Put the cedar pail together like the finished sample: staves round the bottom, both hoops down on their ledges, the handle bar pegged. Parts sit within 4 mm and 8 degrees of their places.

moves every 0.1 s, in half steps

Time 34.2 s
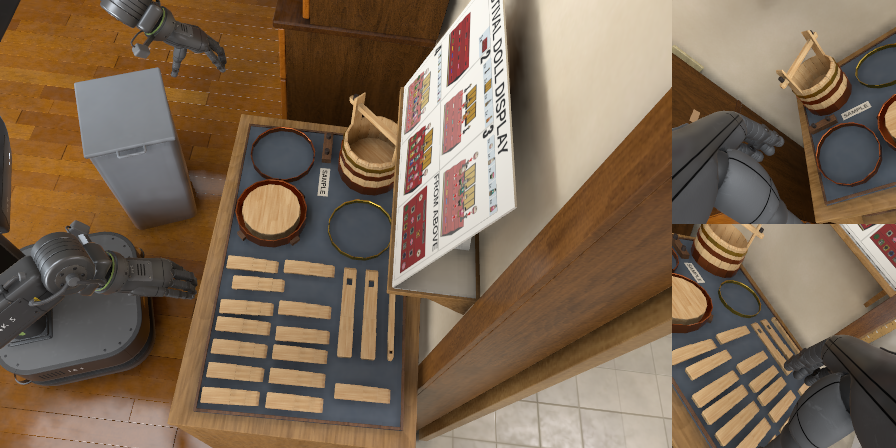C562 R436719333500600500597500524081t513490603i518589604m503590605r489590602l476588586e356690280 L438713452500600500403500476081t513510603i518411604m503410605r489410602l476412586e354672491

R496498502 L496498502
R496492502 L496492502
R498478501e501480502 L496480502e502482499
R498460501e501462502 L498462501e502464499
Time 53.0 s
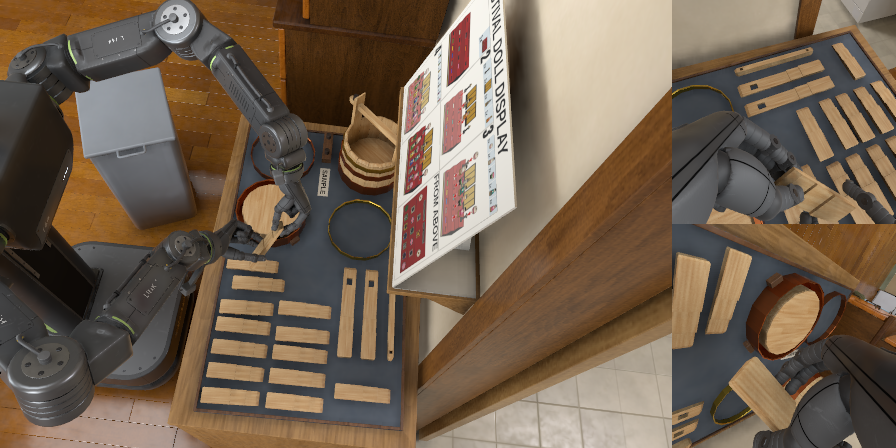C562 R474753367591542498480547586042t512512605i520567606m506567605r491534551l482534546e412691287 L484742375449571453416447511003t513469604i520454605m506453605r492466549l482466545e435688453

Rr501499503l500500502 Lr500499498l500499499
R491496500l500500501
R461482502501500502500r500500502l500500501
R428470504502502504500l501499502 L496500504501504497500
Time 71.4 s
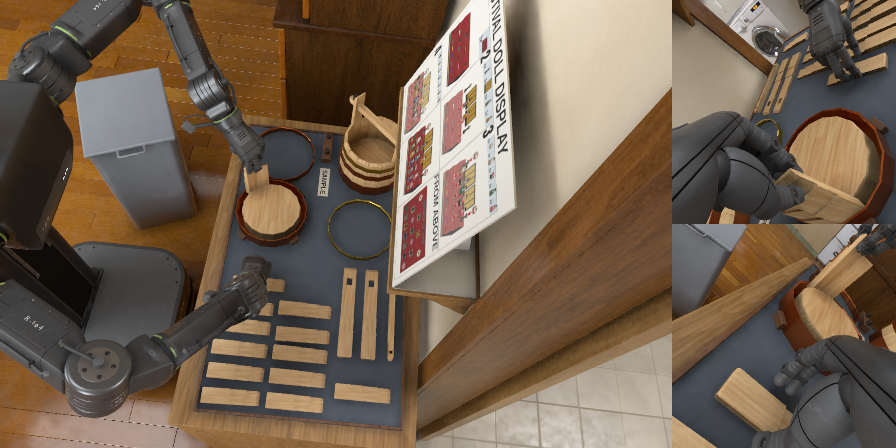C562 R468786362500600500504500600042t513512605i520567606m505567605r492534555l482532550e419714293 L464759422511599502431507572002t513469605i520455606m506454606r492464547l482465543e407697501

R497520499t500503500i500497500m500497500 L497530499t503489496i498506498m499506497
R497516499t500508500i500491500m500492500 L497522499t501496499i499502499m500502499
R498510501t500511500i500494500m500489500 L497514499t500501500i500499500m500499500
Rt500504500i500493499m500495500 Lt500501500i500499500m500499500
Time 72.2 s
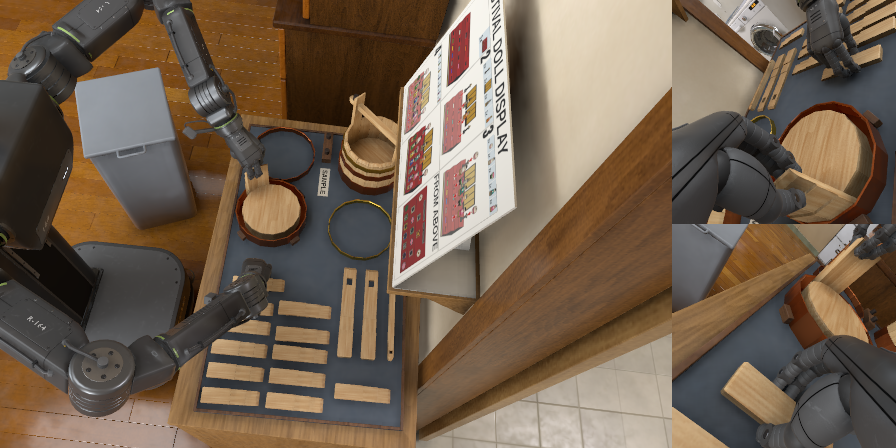C562 R468790362500600500504500600027t513519605i520558605m505559605r492534555l482533549e419716293 L464764422511599502431506572011t512473605i520451606m506450606r492464547l482465543e408699501

R497494499l501500498 L508448485499492507500t500504499m499494499r500501504l501502504e512464483
R497476499500498496500i499493498m500494498r500500498l501500498 L521436465496478518500r500501503l501503504
R498456501498496492500m500494498r500500498 L534436443491464531500t501500500r500500505l500501504
R501440502496488478500r499500498l500500498e496454487 L546444426487452542500l500500503
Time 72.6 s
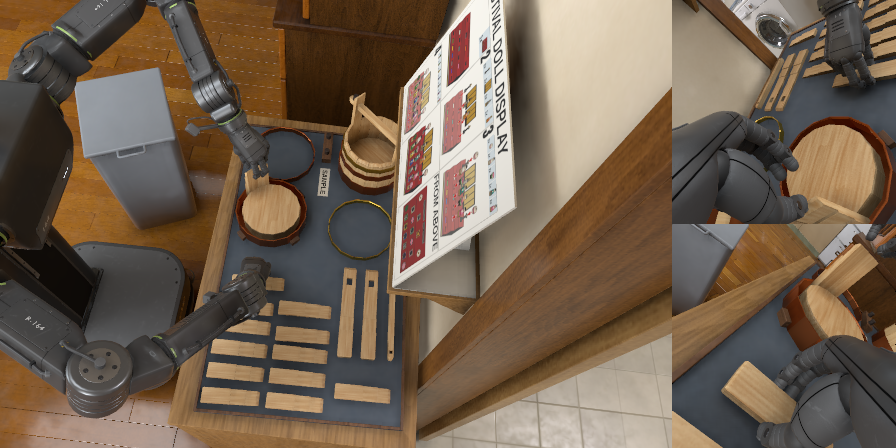C562 R468787362502600500503500600026t513520604i520558605m505558605r492534552l483533547e419715292 L467755418502600500424501565020t512477604i520444606m505444605r492466552l482467547e412693496

R502434504492480466500 L553448413484444548500r500500504
R501432506489474452500i500494499r500500498l500500498 L555452408483440551500r500500502
R499430507487468442500 L554454406483438551500l500500501
R501432506486464436500e480436483 L554454406483438551500
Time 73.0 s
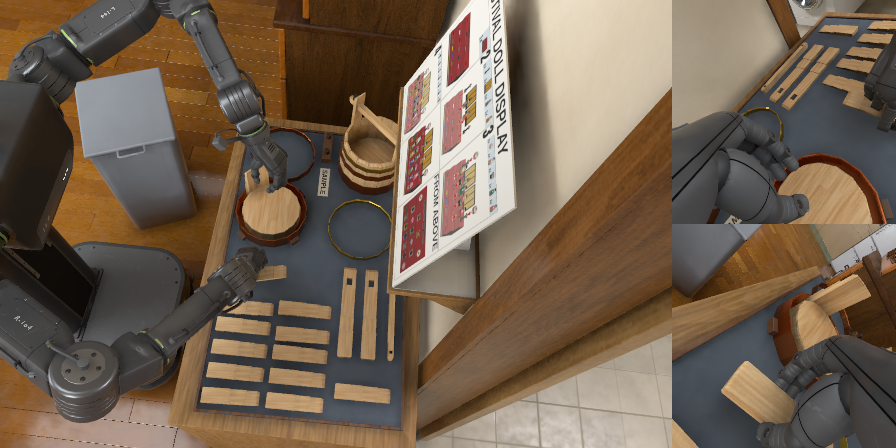C562 R469776363526596496491507599026t513520604i520558605m505558605r492534549l482533545e417705290 L475747403475596488409481538020t513477605i520444606m505444605r492466555l482467549e424687480

R501432506487464433500r500501498l500501499 L552456407483438551500e556492387
R501434506487464433500 L550460408483438551500e548498386
R501434506487464433500 L544464409484442548500
R502434508485462434500 L530484413485448541500
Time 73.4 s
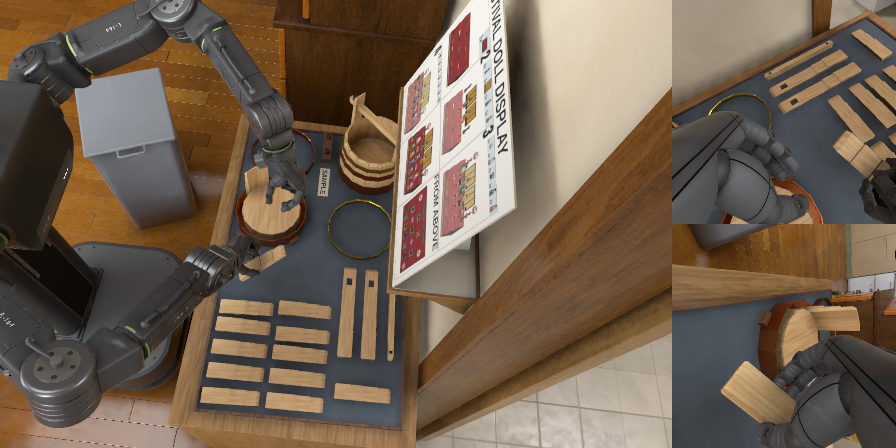C562 R471764364561579498476521595026t513520604i520558605m505558605r492535548l482534544e413695287 L483740387456583467411456508020t513477605i520444606m505444605r492466555l482467550e432687462

R504438507487464437500 L514502421487458533500
R501456506490474453500 L502508445493474521500
R500476504 L497506472496486511500
hold
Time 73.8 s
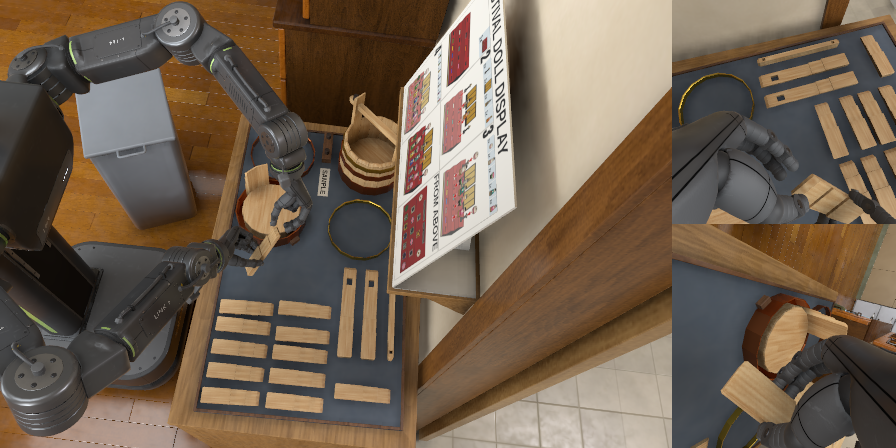C562 R472756365581559505469535588026t513520604i520558605m505558605r492535548l482534544e410692284 L485740376451574454418442495020t513477605i520444606m505444605r492466555l482467550e436689451

hold
hold
hold
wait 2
R496500502 L497498504
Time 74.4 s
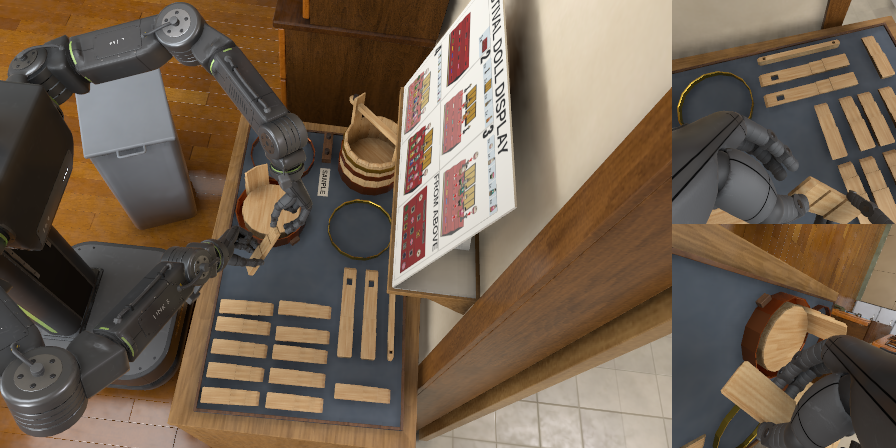C562 R472755365581558506469535588026t513520604i520558605m505558605r492535548l482534544e410692284 L485740376451574453419442494020t513477605i520444606m505444605r492466555l482467550e436689451

hold
hold
hold
L491506496
L486514489499500498500
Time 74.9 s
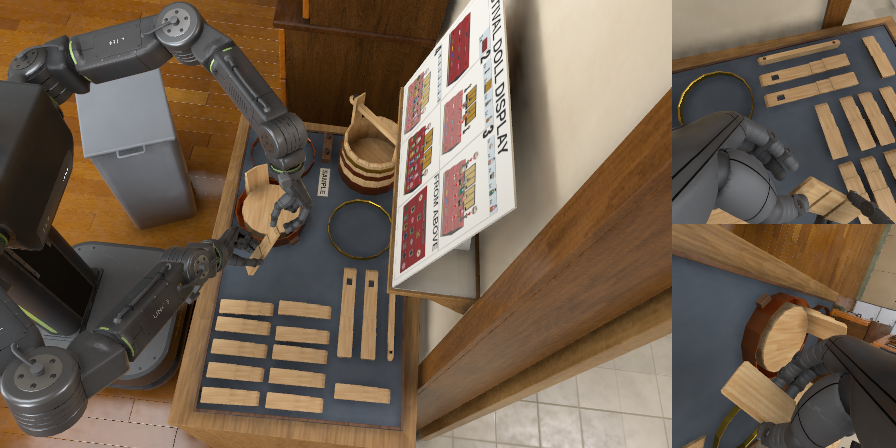C562 R472756365581558506469535588026t513520604i520558605m505558605r492535548l482534544e410692284 L485741376451574453419442494020t513477605i520444606m505444605r492466555l482467550e436689452

L481518485
L481518485t500497500i500504500m500503500
L485514487499500498500t500495500i500506500m500505500
L490510494t500495500i500507500m500505500
